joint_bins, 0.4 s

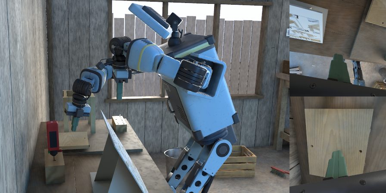R joints 110 -10 -103 49 -97 78 -43, 598 55 895, 20 -10 -98, -95 -26 -17, 0. L joints 128 67 -84 114 108 -100 50, 419 321 1104, 1 -12 -99, 1 -99 12, 0. Torso joints 441. Base. Camera 623 1717 1405, -21 -95 -21, -98 21 2

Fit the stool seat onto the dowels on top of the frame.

123 125 126 121 126 124 126 0 128 128 128 128 128 128 128 0 128 128 128 128
